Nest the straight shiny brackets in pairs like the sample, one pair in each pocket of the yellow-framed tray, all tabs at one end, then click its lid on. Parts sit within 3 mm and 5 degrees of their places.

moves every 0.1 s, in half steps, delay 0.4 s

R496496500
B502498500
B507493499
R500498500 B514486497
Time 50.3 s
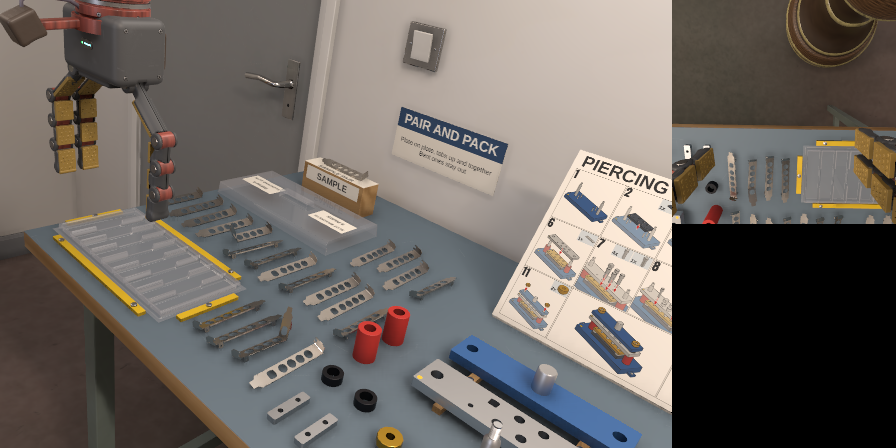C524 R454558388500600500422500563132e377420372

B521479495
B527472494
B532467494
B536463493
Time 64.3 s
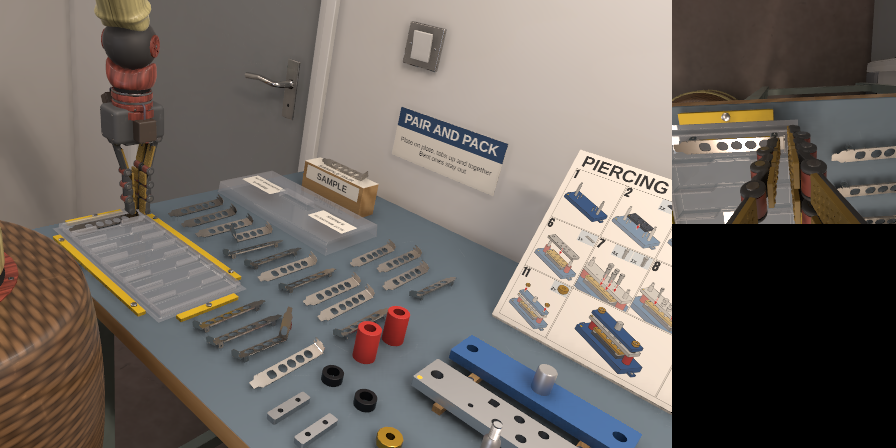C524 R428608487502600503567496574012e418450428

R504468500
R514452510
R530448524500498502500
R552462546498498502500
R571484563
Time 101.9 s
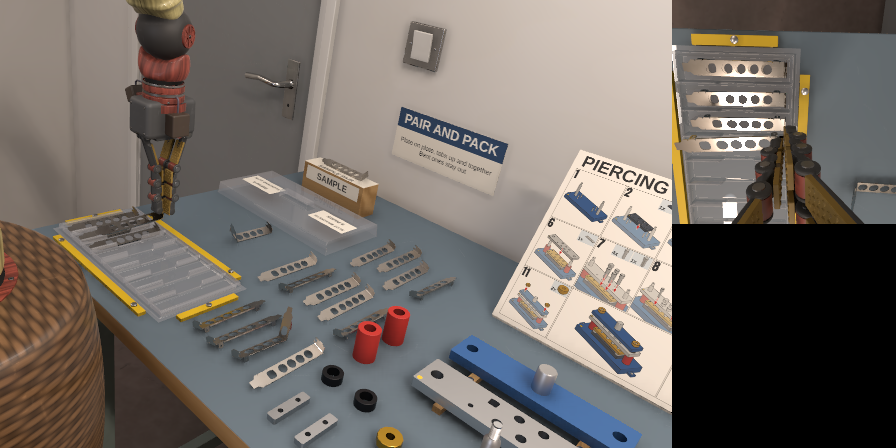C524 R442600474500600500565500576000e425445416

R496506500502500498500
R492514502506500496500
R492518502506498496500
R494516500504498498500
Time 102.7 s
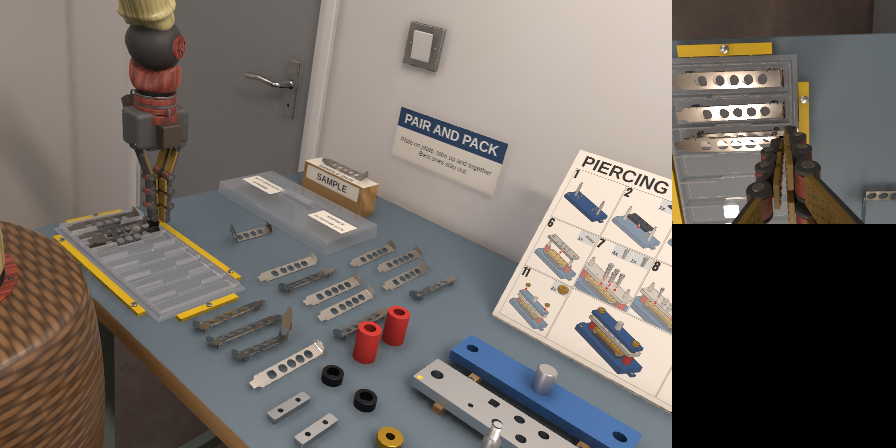C524 R440604475502600503567496574000e424447418

hold
hold
hold
hold
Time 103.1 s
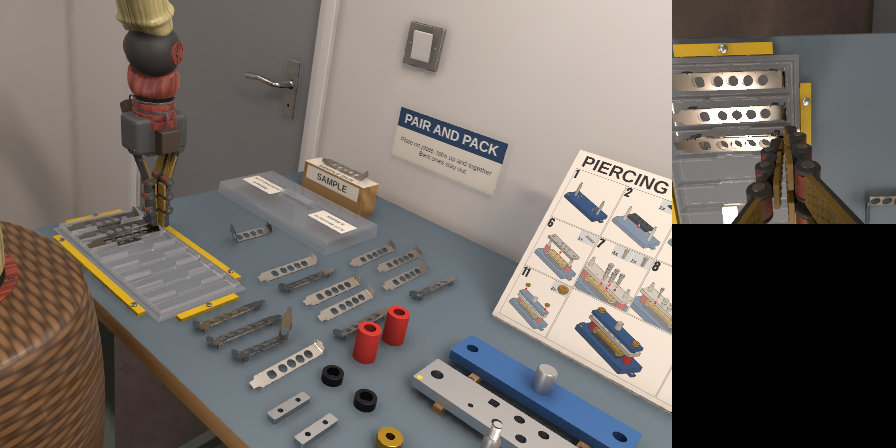C524 R440606475502600503567496574000e424448419

hold
R500484498
R504468498
R520456496
R540456494
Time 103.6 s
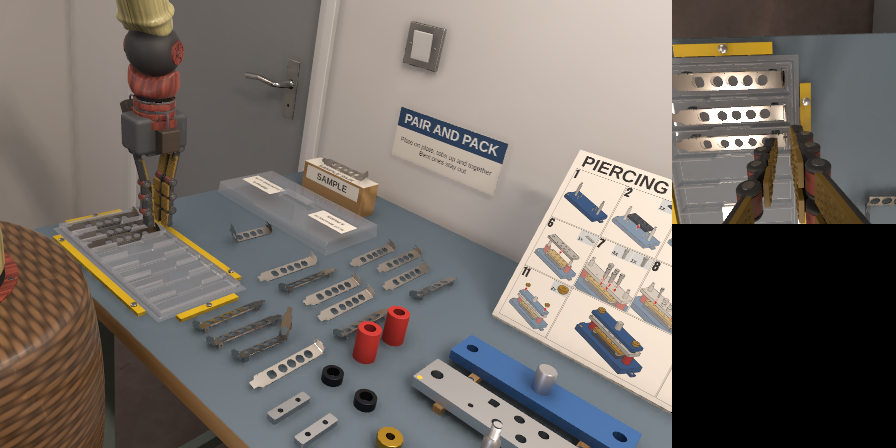C524 R440606475502600503567496574013e424448419

R572470491498502500500
R598486493
R612496493498502502500
R614498489
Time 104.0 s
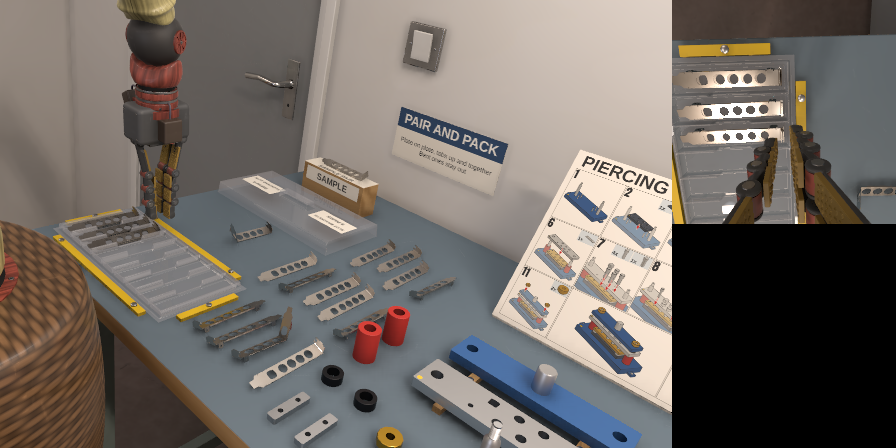C524 R442601475502600504567496574013e424445415

R614498489498502500500
R614498489
R614498491498502498500
R614498491
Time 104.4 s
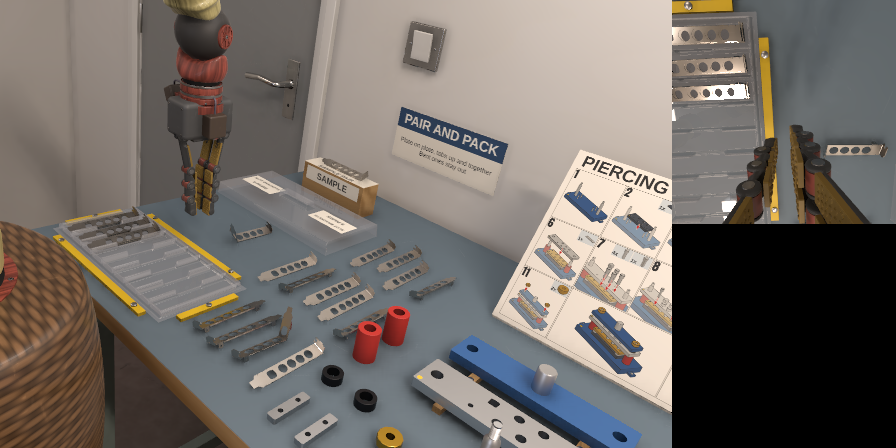C524 R461597473501600503568497573013e432445414

R612496491498500498500
R604496491498502498500
R578498491
R550498494
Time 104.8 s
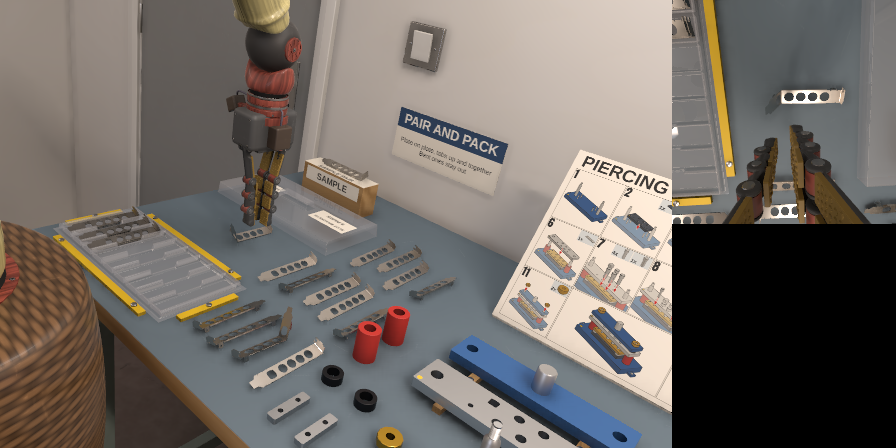C524 R483597472500600502569499573013e445448415

R522498496
hold
hold
hold
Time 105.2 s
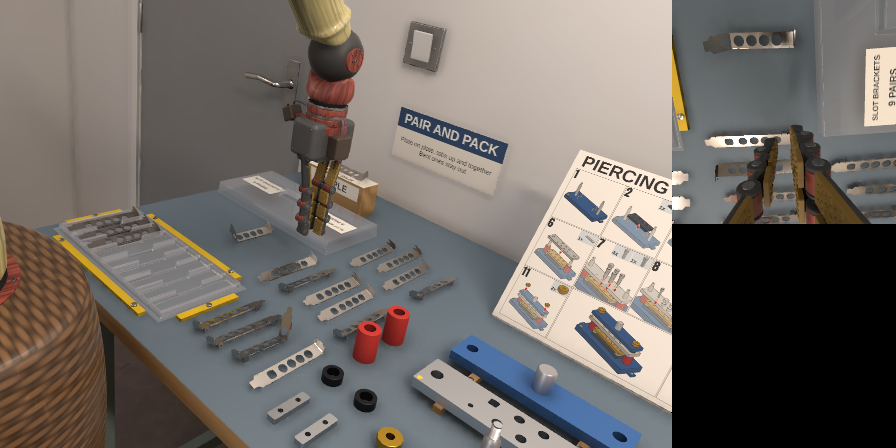C524 R507597470499600500570500572013e456453416

hold
R500516498
R498534498
R496544498
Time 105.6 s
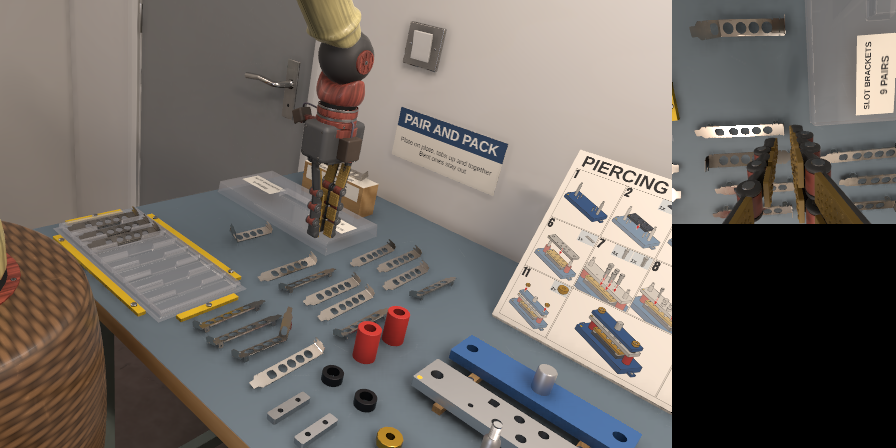C524 R510597469500600500570500572013e457454416

R498538500500500500500
R498528498
R498516496
R500506496
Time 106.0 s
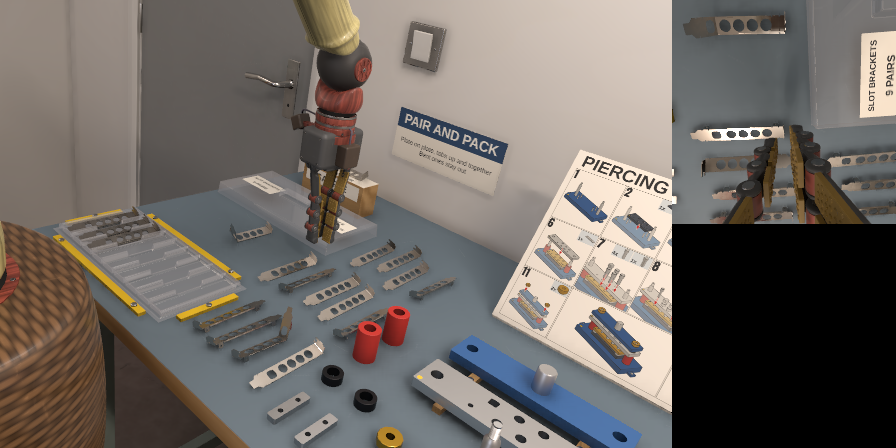C524 R510601469500600500570500572013e459456418

hold
hold
R500498498500500500487
hold
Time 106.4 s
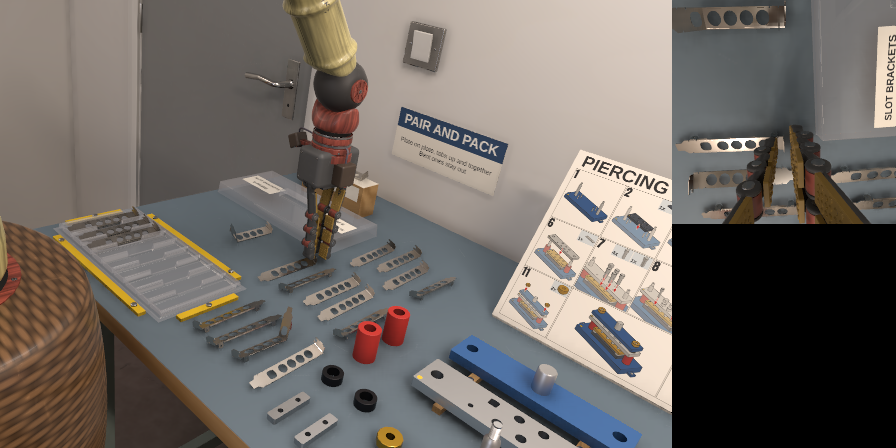C524 R510608470500600500570500572013e461460420

hold
hold
hold
hold
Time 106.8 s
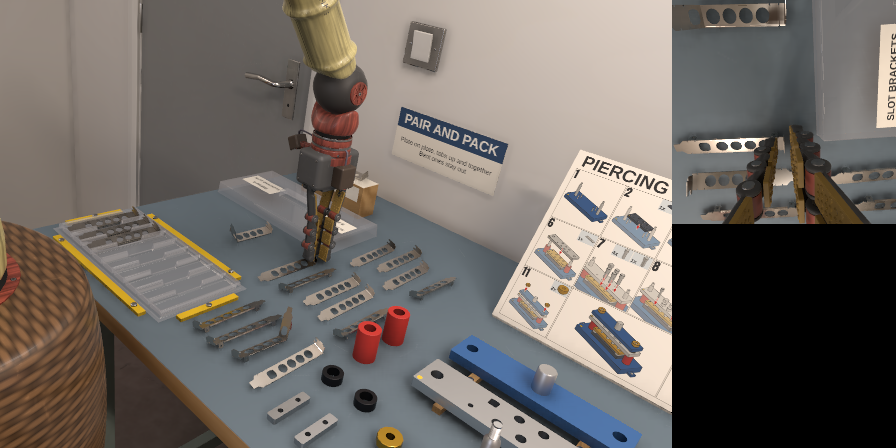C524 R510609470500600500570500572013e461460420

hold
hold
hold
hold
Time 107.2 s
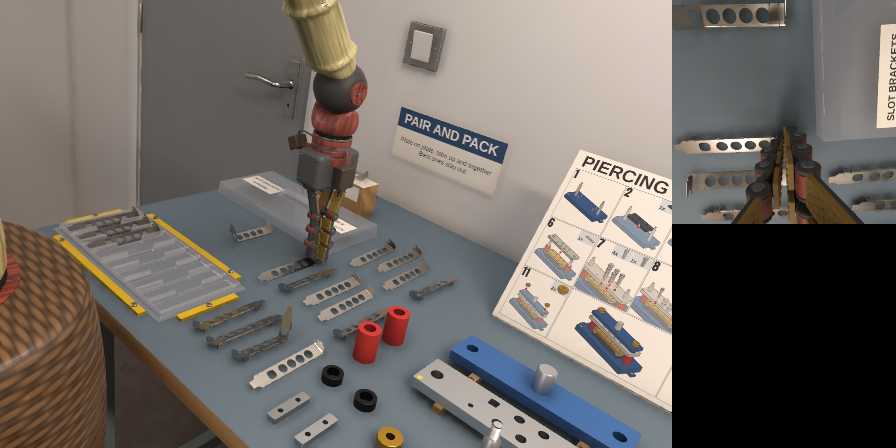C524 R510609470500600500570500572001e461460420

R498482498
R498464498
R490444498
R476434496
R448444496
R420466497500498502500
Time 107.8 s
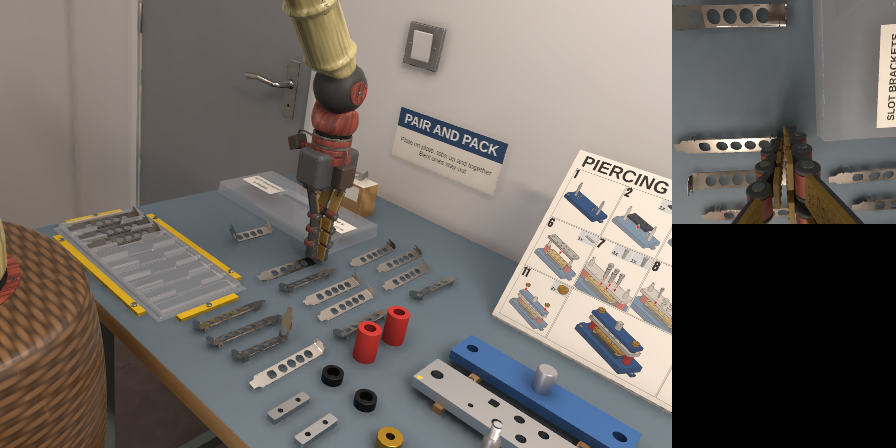C524 R510608470500600500570500572000e461459420

R402486499
R396494499
R392498497500498502500
R390498495
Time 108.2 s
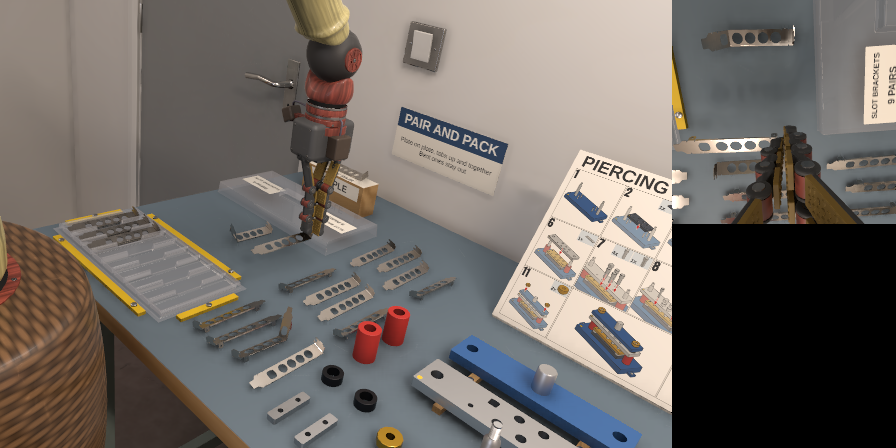C524 R504596470501600500570499572000e453451415

R392498497
R392500495500498502500
R396510497
R402522497
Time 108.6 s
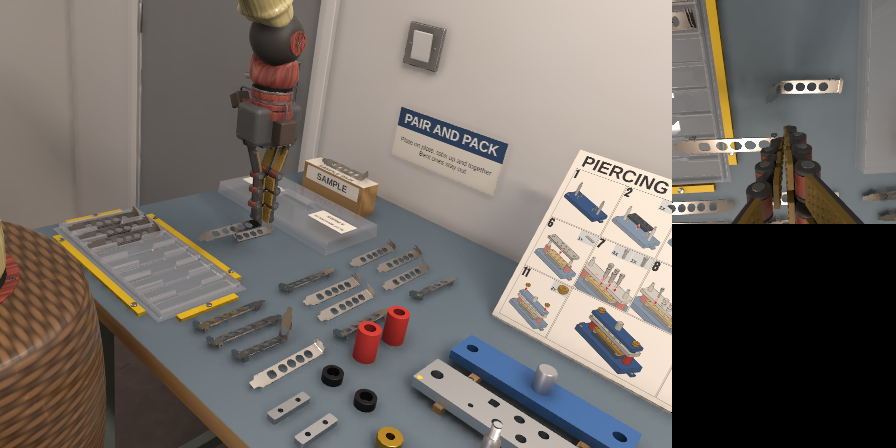C524 R482595470501600500569500573000e441446413

R426528497
R454528496
R480516498
hold
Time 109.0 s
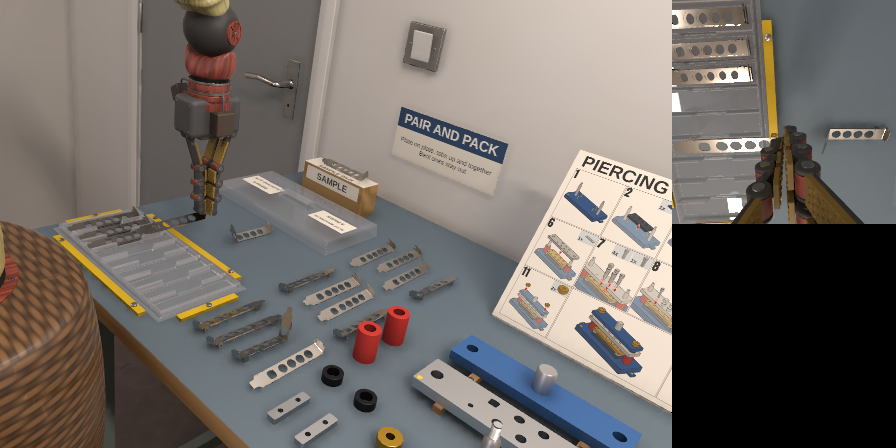C524 R458595470501600500568499573000e430443412

hold
hold
R498508498502498498500
R498518498504498498500
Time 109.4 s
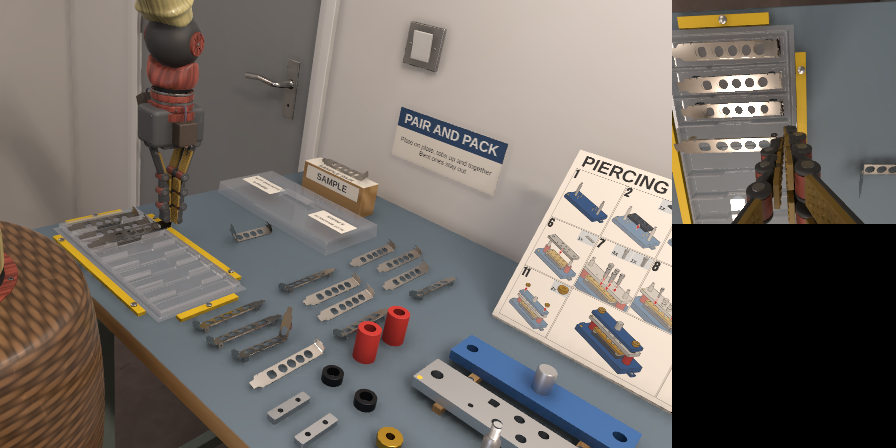C524 R447601470500600500568500573000e427445415

R500522496504500498500
R502518498504500498500
R500512498
R500506496500500500510
